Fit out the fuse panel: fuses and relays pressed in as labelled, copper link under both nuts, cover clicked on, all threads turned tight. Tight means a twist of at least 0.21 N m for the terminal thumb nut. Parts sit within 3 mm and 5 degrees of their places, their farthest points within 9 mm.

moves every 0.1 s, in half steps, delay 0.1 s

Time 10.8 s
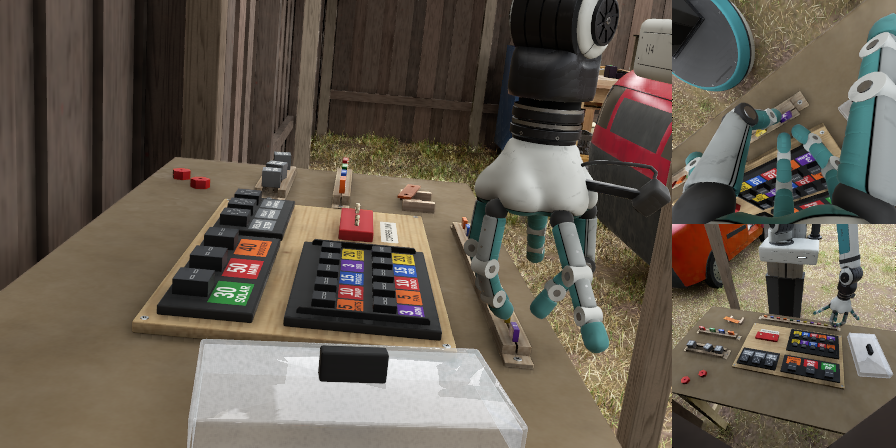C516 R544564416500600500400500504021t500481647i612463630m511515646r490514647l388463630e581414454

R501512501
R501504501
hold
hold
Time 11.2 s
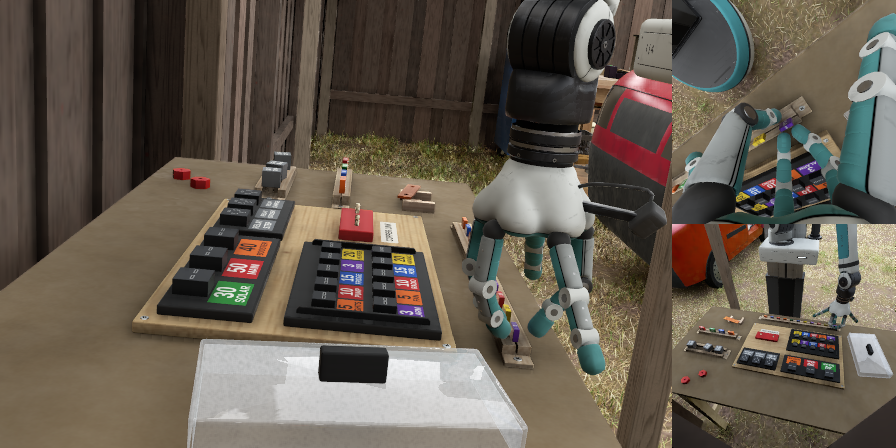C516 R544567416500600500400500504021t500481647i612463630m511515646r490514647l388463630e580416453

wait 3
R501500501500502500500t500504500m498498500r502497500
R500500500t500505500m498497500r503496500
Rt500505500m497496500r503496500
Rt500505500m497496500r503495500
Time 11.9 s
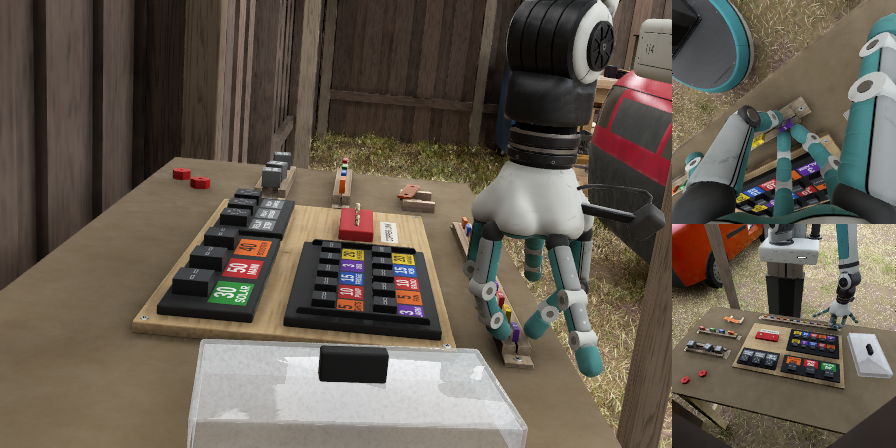C516 R544567416500600500400500505014t500485647i612463630m509513646r492512647l388463630e580416453

Rt500505500m497496500r503495500
Rt500505500m497496500r503495500
Rt500505500m497496500r505494501
Rt500500499m496495500r502498500
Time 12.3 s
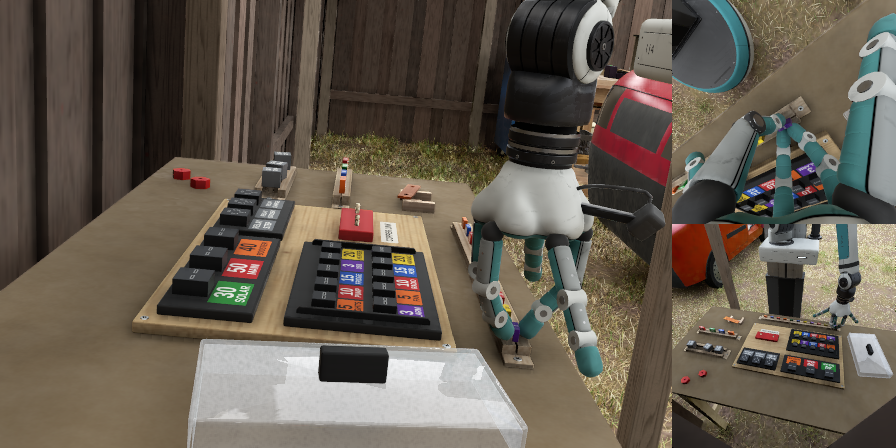C516 R544567416500600500400500505006t500490648i612463630m507509648r493508649l388463630e580416453

Rt500505497m497496497r504496496
R503496500t500510493i498501502m495494494r506493492l502501502
R504482501t500514492i494502505m493491492r508490491l506502505
R500464503i492503507l508503507
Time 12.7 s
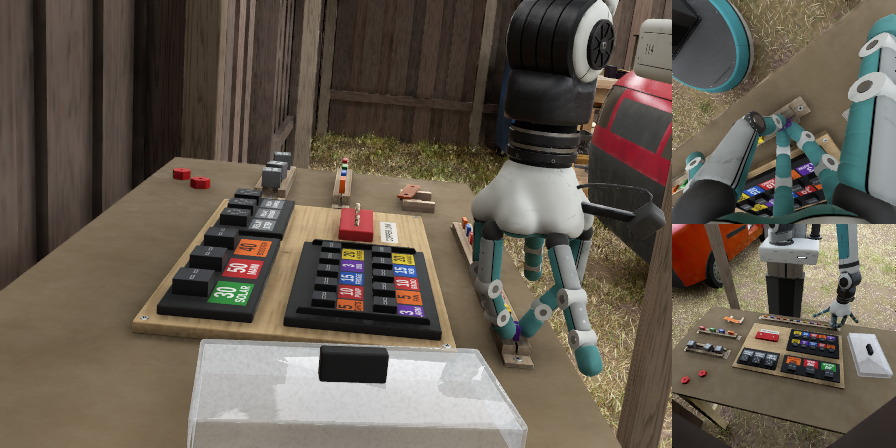C516 R544566416500600500400500505003t500491646i610464632m507508646r494507647l390464632e581415453

R490446504i492503506l507502506
R475438506i495502504l506502505
R448454513i497501502l505502504
R424478518
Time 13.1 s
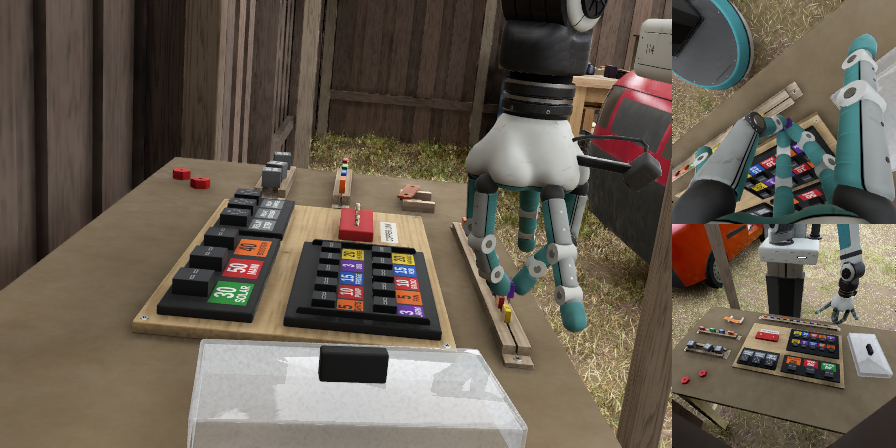C516 R538555417500600500400500505003t500491646i600468640m506508646r494507647l398467638e582410458

R410492521
R410498521
R421504518
R438510515
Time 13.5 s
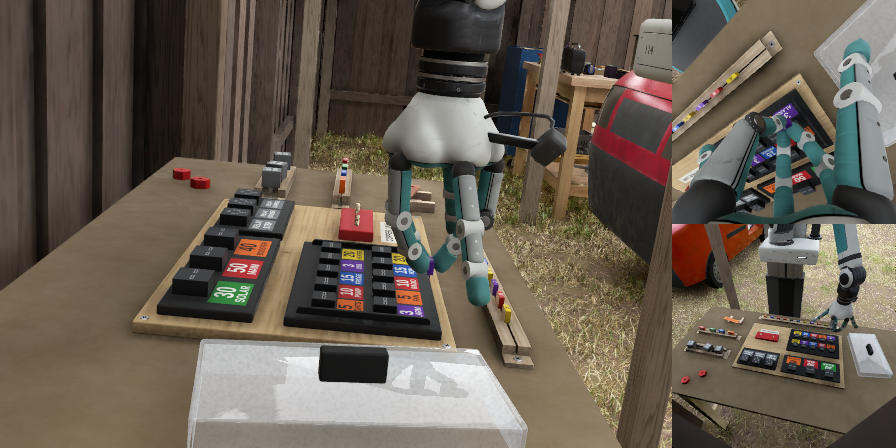C516 R519555421501600500400501505003t500491646i597469642m506508646r494507647l400468640e573415461

R465518510
R486520506
R497514503
R500506503
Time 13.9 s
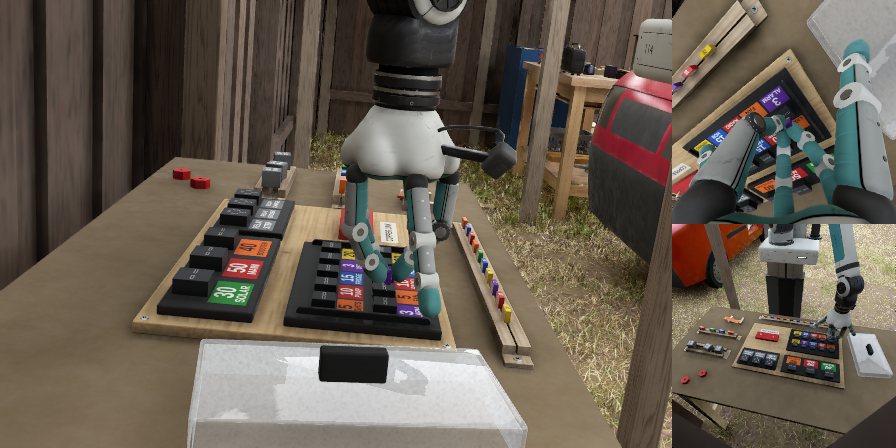C516 R514559422500600500400500505003t500491646i597469642m506508646r494507647l400468640e570420461

hold
hold
R503498500i503499498m492491493r508491493l501500500
hold
hold
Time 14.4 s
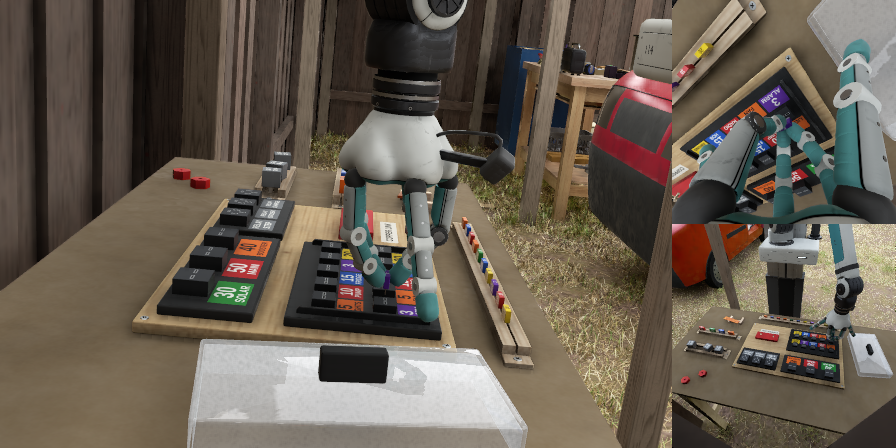C516 R514559422500600500400500505003t500491646i597469642m506508646r494507647l401468640e569420461

Rl504501502
Rl506502503
hold
Rt500514491m491489491r509489492l505502502
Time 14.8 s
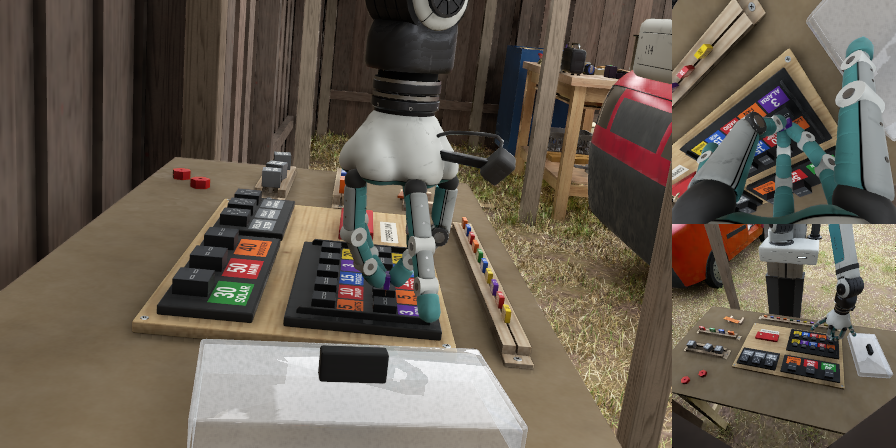C516 R514559422500600500400500505003t500491646i599468641m506508646r494507647l406469643e569420461

R501504504500498500500t500520487m487485487r512484488l504501502
R503510506t500521485m487484486r513484487
R504512504l502501501
R503508503r513483486
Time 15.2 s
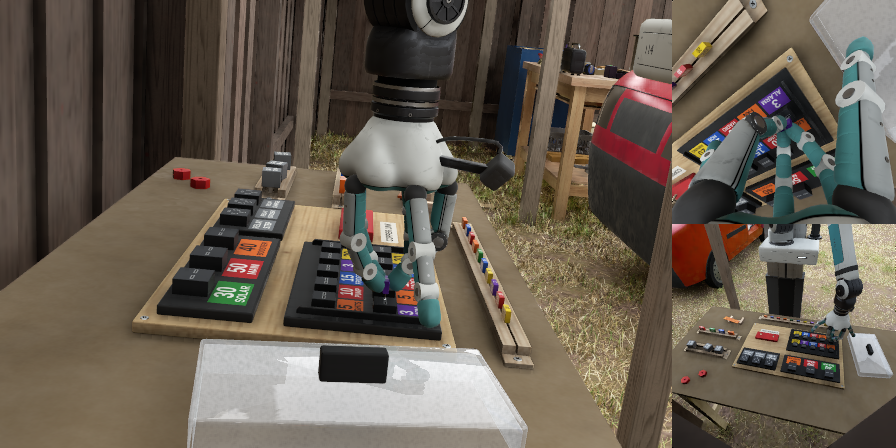C516 R514561422500600500400500504002t500492646i599468641m506508646r494507647l409471644e569421461

R500504503
R499504501
R504506501500500503500
R511506503499500507500
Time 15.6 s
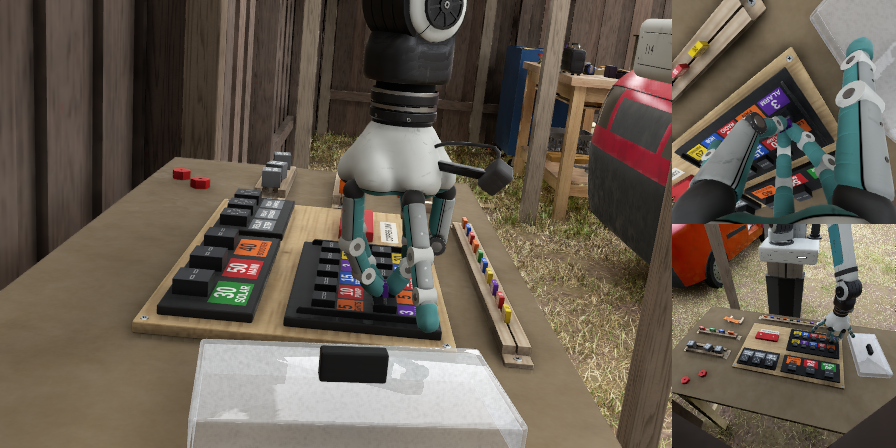C516 R514562422499600500400499504002t500493645i599468641m506508646r494508647l410471645e569422460

R511510503500500517500
R506512503502500524500
R504510501502500518500t500519487m487484486l501500500
hold
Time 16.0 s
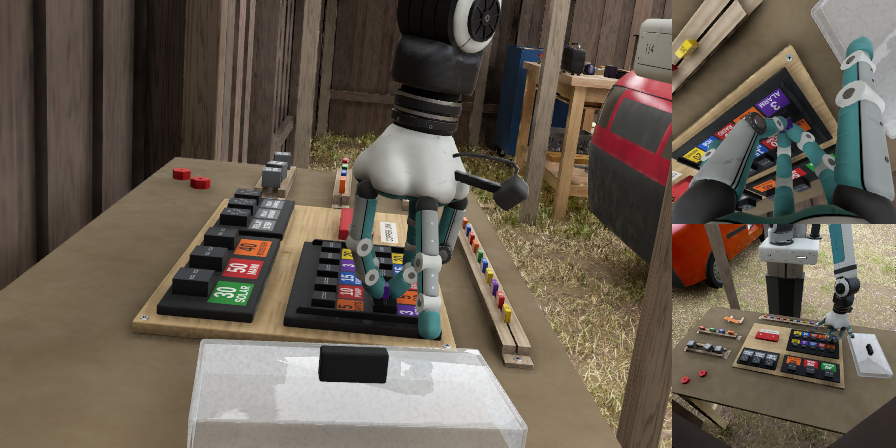C516 R514562422486599500401486504002t500493645i599468641m506508646r495508647l411471645e572419459

hold
hold
R503514503
R503518503
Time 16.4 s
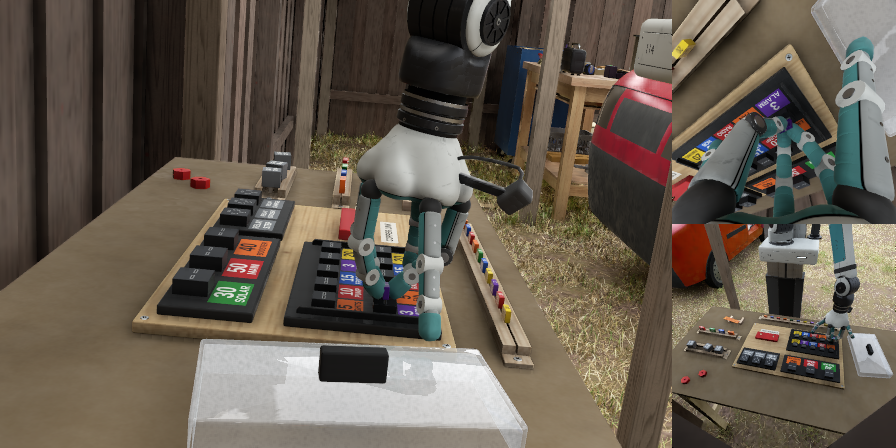C516 R514563422486599501401486504002t500493645i599468641m506508646r494508647l411471645e572419459

R503518503
Rt500519486m489484487r513482485
hold
hold
R503516503
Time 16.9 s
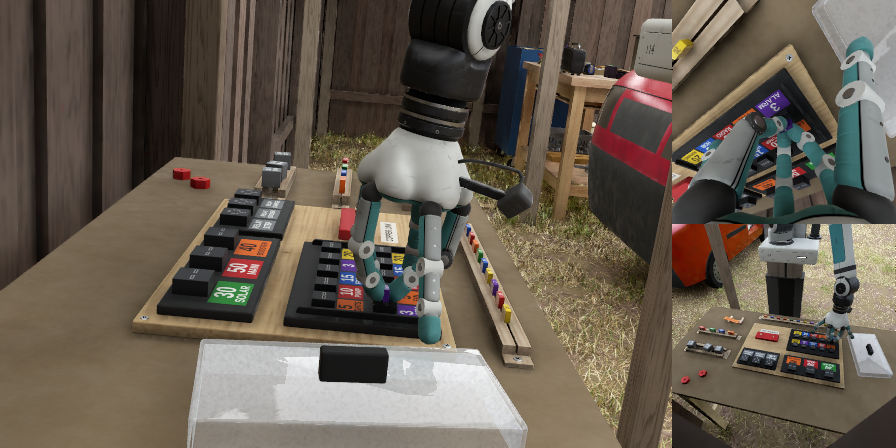C516 R514563422485599501401485504002t500493645i599468641m506508646r494508647l411471645e571419459

R503518503
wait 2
R503510503t500510494i501500500m494492494r507491494
R503502503t500499500m500499500r500499500
R500498503m500501500r499500500
Rr499500500
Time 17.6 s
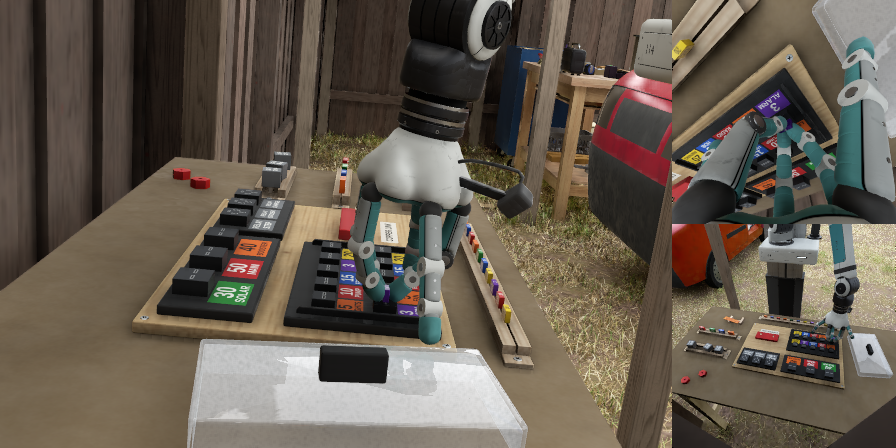C516 R514563422486599501401486504004t500491645i599468641m507509647r494508648l411471645e572419459

R503496503t500500499i499500501m500500499r500500499
R503492503t500499499i500500501m500500499r500501499l498499499
R503478503t500495500i502499499m502503500r497504499l496499498
R509466503t500491501i508497494m503504500r495507499l486495493
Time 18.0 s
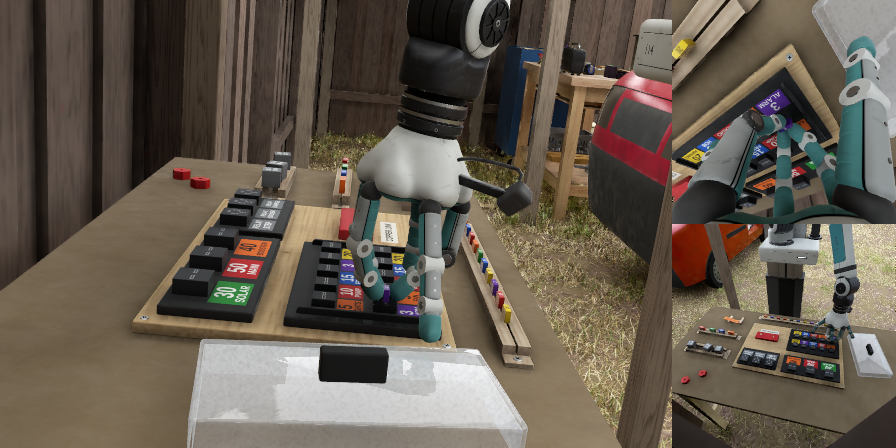C516 R514562422486599501401486504008t500490645i599468641m507510646r493510647l411471645e572418460

R533466507499500496500i509497493m503504500r496505499l486495492
R560476511500500492500t500496501i506498495r498503500l484495489
R579488513500500489500t500499501i505498496l488496491
R589496515500500489500i505498495m501501500l491497493
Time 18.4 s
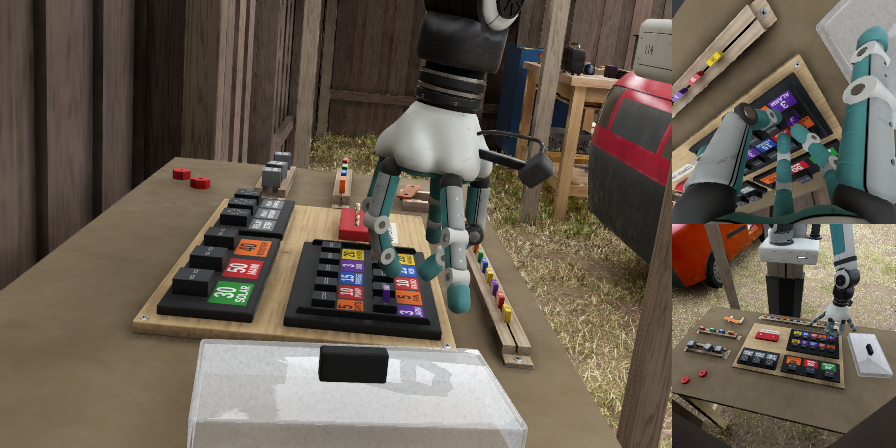C516 R523556424490599500401490504020t500482646i606466635m510514646r489515646l395466636e578411461

R592504517500500489500i506498495l494498495
R588512516500500489500
R564530512498502490500
R538544507499502493500l498499498
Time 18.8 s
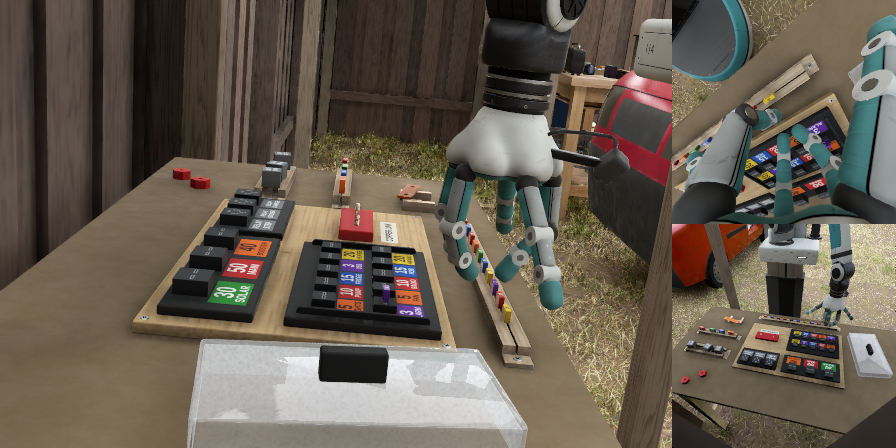C516 R541558427498600500400498504021t500482647i612463630m511515646r489515647l389464631e582408461

R517542505
R506530503
R501516501l499500499
R501506501
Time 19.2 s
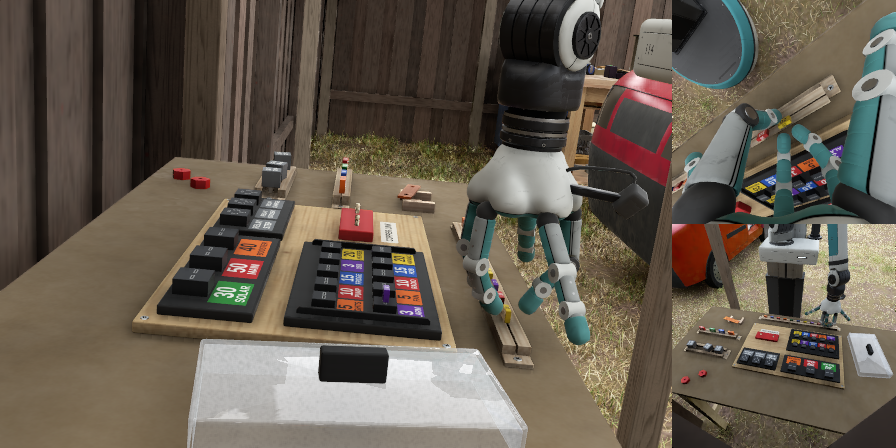C516 R544566427500600500400500505021t500482647i613463629m511515646r489515647l387463629e579413458

hold
Rl498500498
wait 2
Rt500504500m498498500r502497500l498499498
Rt500505500m497497500r503496500
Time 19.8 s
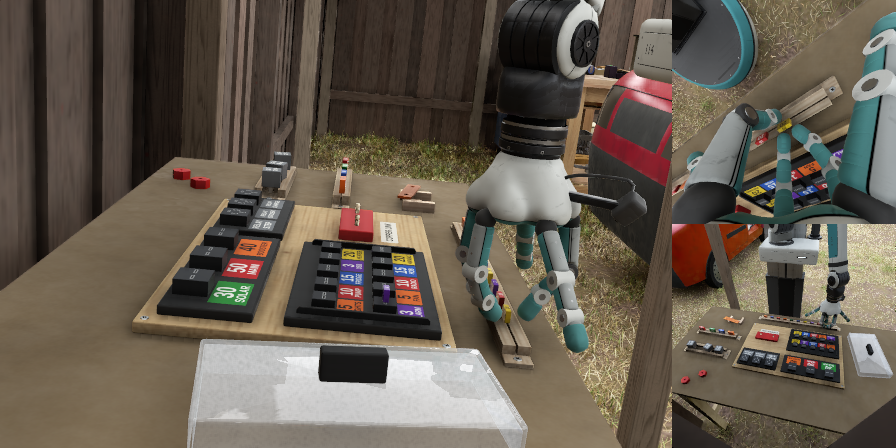C516 R544567427500600500400500505021t500482647i613463629m511515646r489515647l389464631e579413458

Rt500505500m497496500
Rt500505500m497496500r503496500
Rt500505500m497496500r503496500
Rt500505500m497496500r503496500
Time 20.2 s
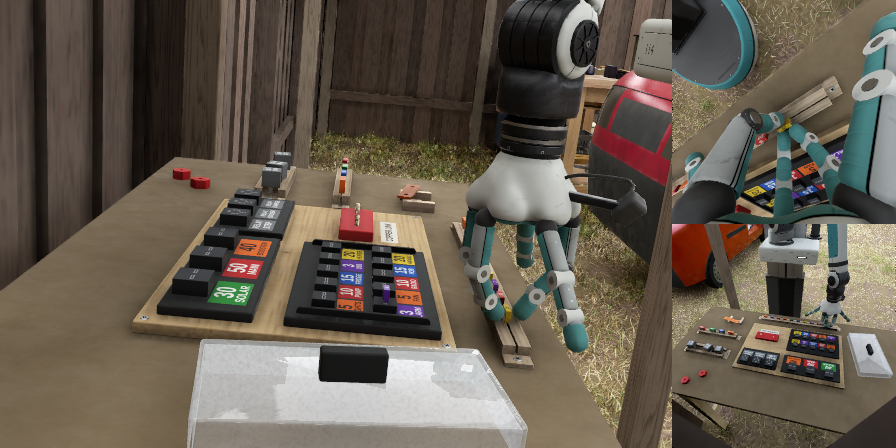C516 R544567427500600500400500505010t500488647i613463629m508511647r492511647l388464630e579413458

Rt500506500m497496500r504495500
Rt500501499m499499499
Rt500505497i499500501m497496497r504496497l501500500
R503494503t500510493i496501503m495493494r506493493l503501503
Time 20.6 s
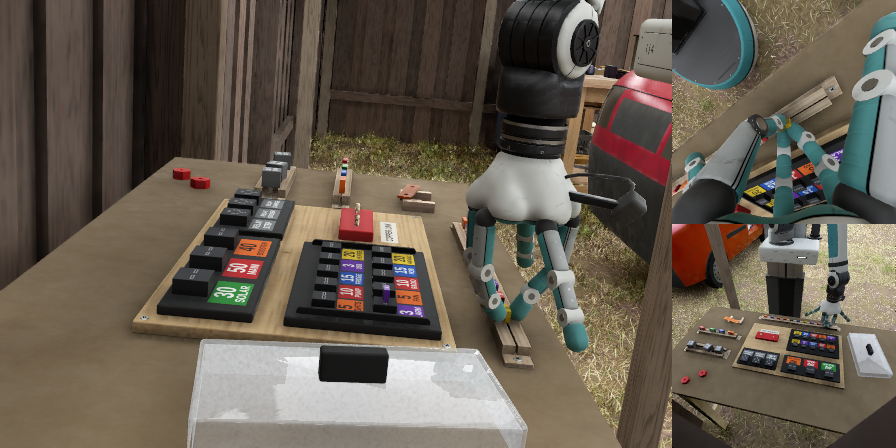C516 R544567427500600500400500505006t500490648i613463629m507509648r493509649l388464630e579413458

R503478503t500514491i494502505m493490493r507491492l506502505
R499460504t500513492i494502505m493491494l506502505
R490444513i494502505l507502505
R475438526i494502505l506502505
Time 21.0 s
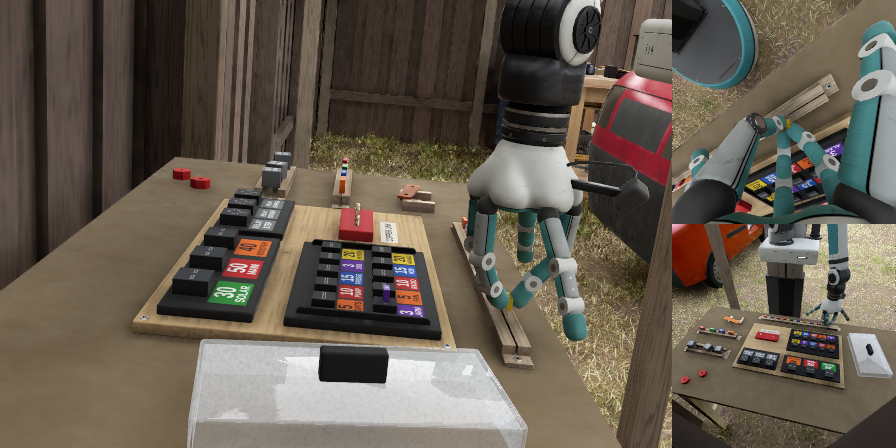C516 R544561427500600500400500505003t500492646i607465634m506508646r494508647l394466636e581408461

R451456544i494502505l506502504
R433480560i494502504l506502504
R423494567i494502504l504501502
R423498570l504501502
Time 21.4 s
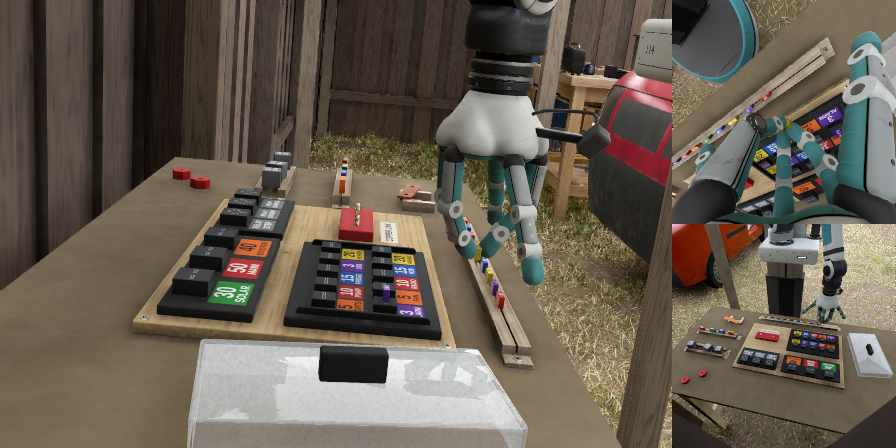C516 R532554437500600500400500505003t500492646i600467640m506508647r494508647l402468641e578406470

R422498569i496502503l504501502
R424498569i496501502m493490494l505502503
R424498569
R426500567501498501500i499500500l504502502
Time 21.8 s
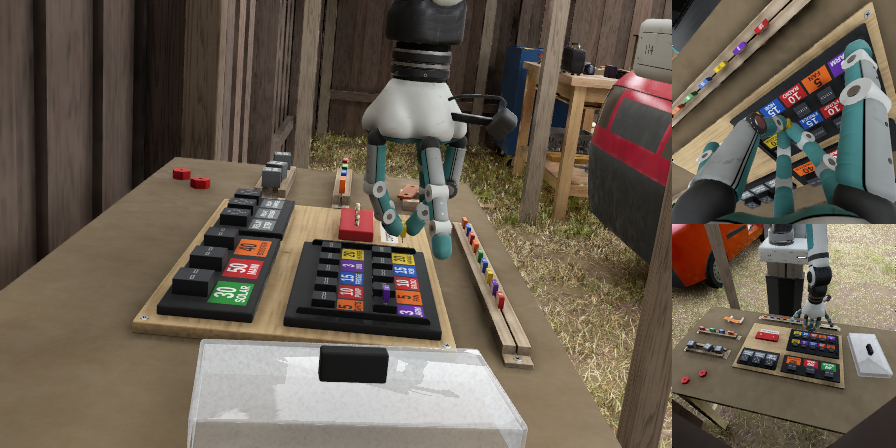C516 R515554452500600499400500505003t500492646i595469643m506508647r494508647l406469643e570409478

R434506562i498501501
R445514550
R468522530i497501502m494490493l502500501
R489526514
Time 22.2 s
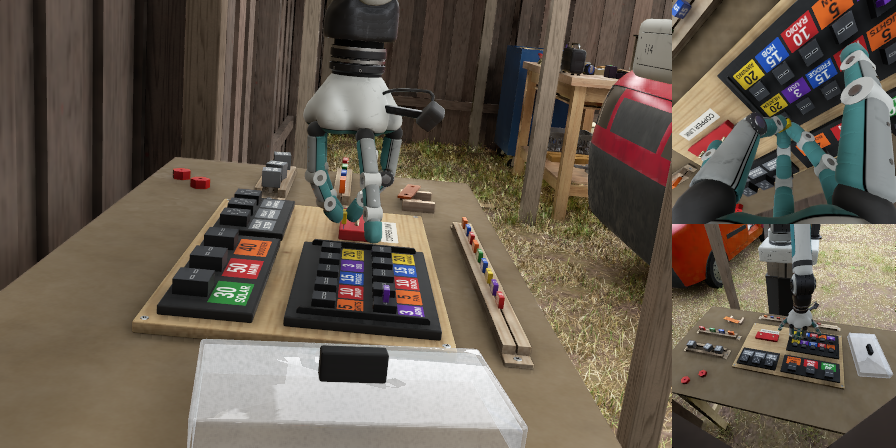C516 R502556463500600500400500504003t500492646i593470644m506508647r494508647l410471645e563415483

R500518503
R501508501
R501500501i501500499r506491494
hold
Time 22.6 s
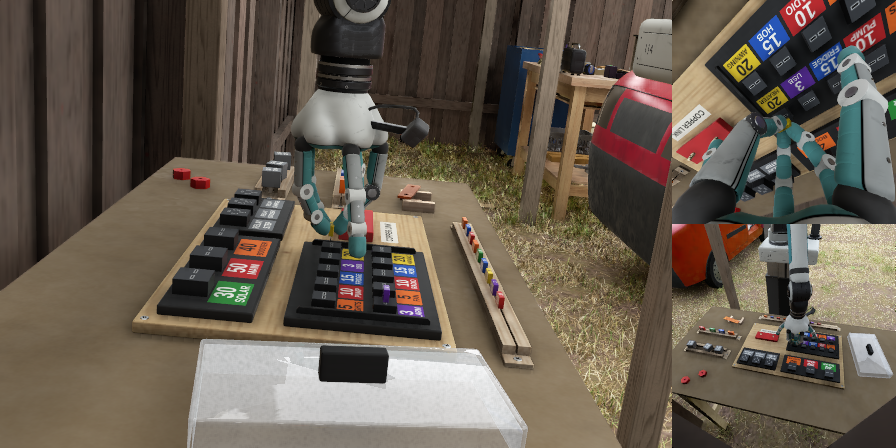C516 R501560464500600500400500504003t500492646i591470645m506508647r494508647l411471645e561417482

hold
Ri499500500
Ri497501501
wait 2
R503502503t500517489i501500500m490486489r509487491l499500499
R503506503t500521485i501500500m488483486r511484487
R503508503499500499500
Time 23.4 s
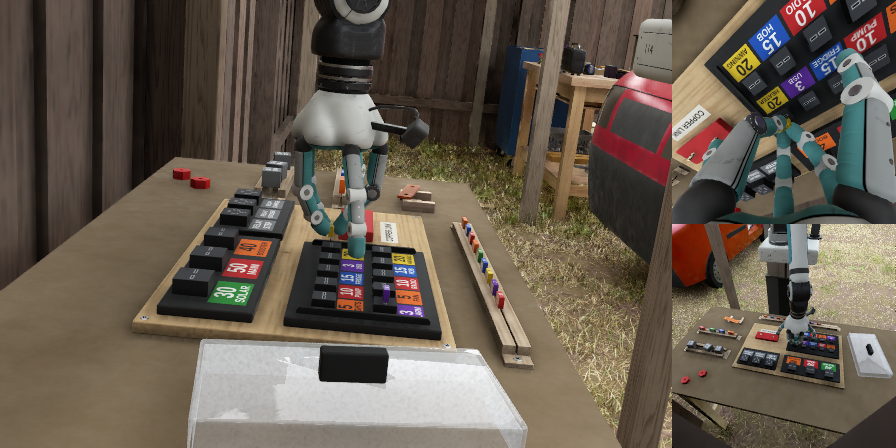C516 R501560464500600500400500504003t500492646i590471645m506508646r494508647l411471645e561417482

R501506501t500521485i499500500
R499504501r511485488
R499504501
R504504501500500503500
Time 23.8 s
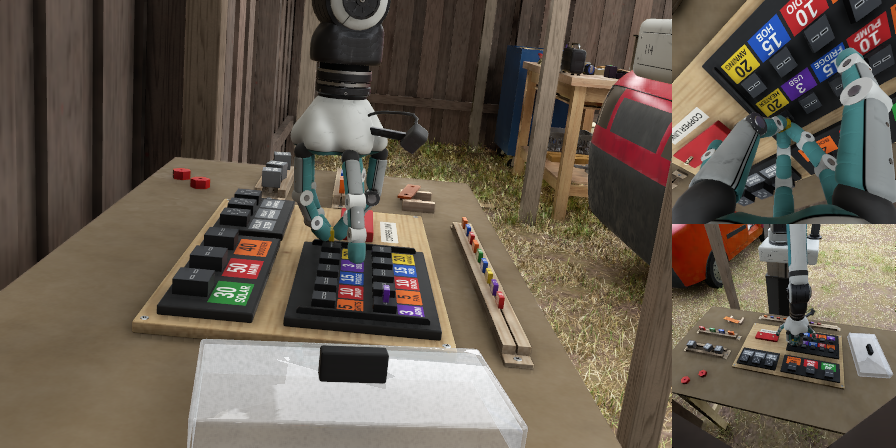C516 R501562464501600500400501504002t500492646i589471645m506508646r494508646l410471645e560418482

R511506503501500507500
R510510504502500518500
R507512501502500524500
R504510501500500517500
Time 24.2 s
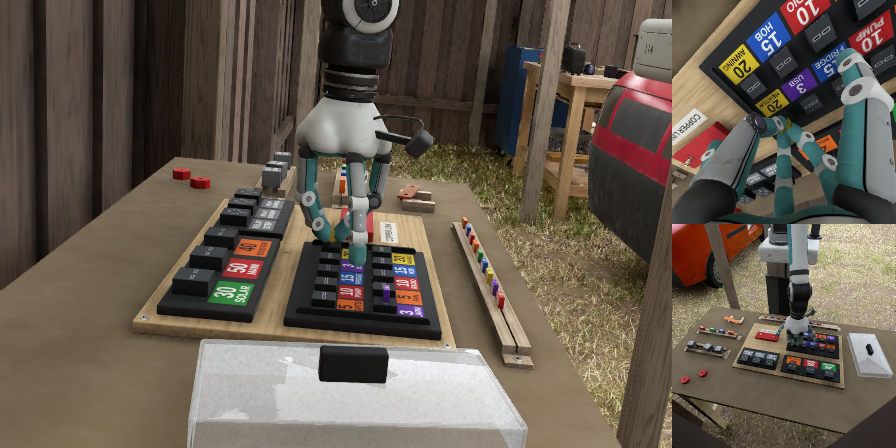C516 R502562464492600500400492504002t500493646i589471645m506508646r494508646l410471645e563416481

hold
hold
hold
R503516503t500520486m489482486r510484488l501500501
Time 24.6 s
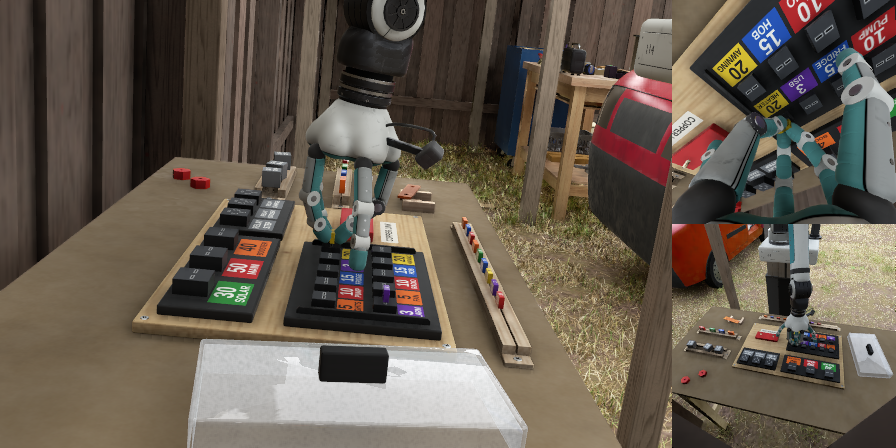C516 R502562464487599500401487505002t500493646i589471645m506508646r494508646l410471645e563415481

R503522503
R503520503
R503518503t500520486m489484487r512483486
hold
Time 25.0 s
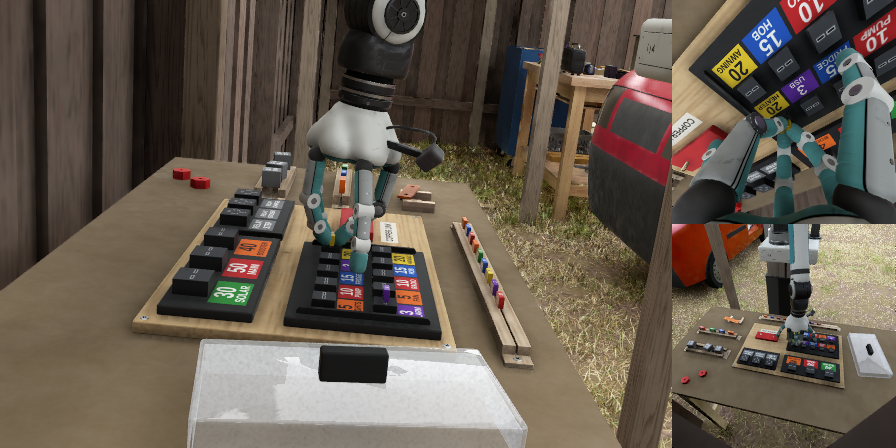C516 R502563464487599500401487505002t500494645i589471645m506509646r494509646l411471645e563416481

hold
R501510501t500510494m494491494r506491494
R501502501t500499500m500499500r500499500
R501500501m501500500r499500500
R503500503t500499500
R503496503m500500499r500500499
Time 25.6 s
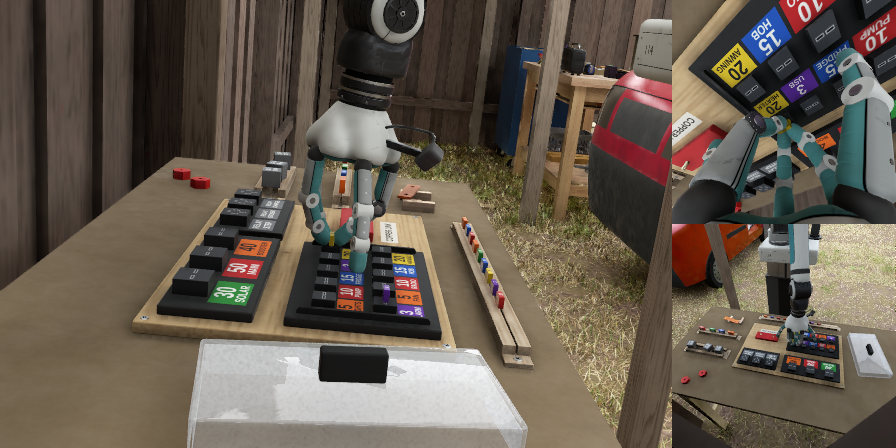C516 R502563464487599501401487505006t500492645i589471645m507510647r493510647l411471645e563415481

R504492501t500499500m500500499r500501499
R506476500t500495499i502500499m502503499r498504499l498499499
R513462496t500491500i511496494m504506499r496506499l488496493
R538462478500500497500t500491501i516495491m504505500r496505500l484495490
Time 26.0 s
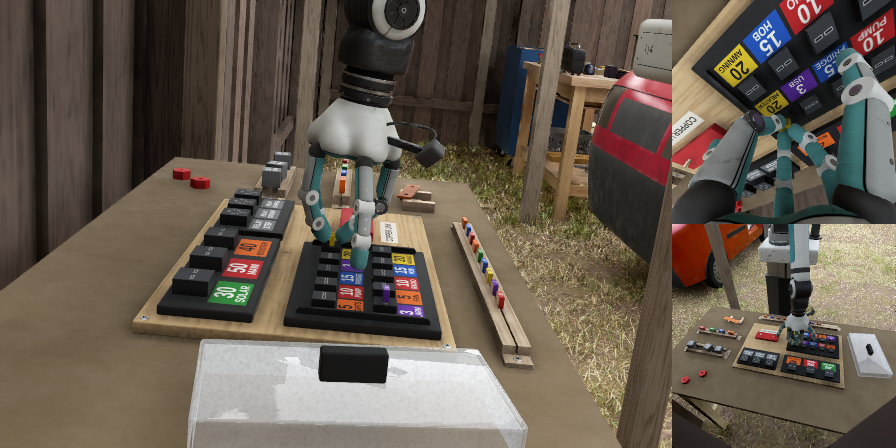C516 R502560464487599501401487504010t500489645i590471644m508511646r492512646l410471645e566412482

R566474461500500494500m503503501r498503501l484495489
R583488447499500493500t500498501i512496491m501501501r499500501l488496491
R590496442500500492500i509497492l490497492
R593498442500500492500i507498494
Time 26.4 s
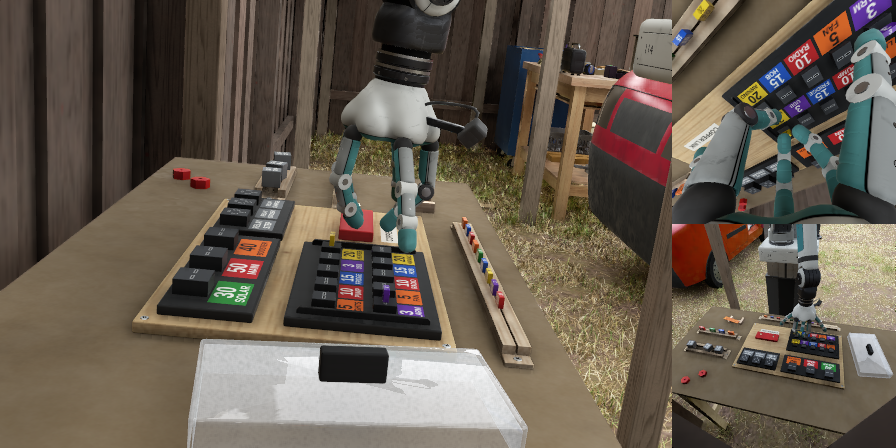C516 R516556455491600500401491505022t500481646i606465635m511516647r489516647l393465634e573407476

R593498442498500490500i505498496
R594500444498502490500
R590506445500502492500l499500499
R570528457499500493500
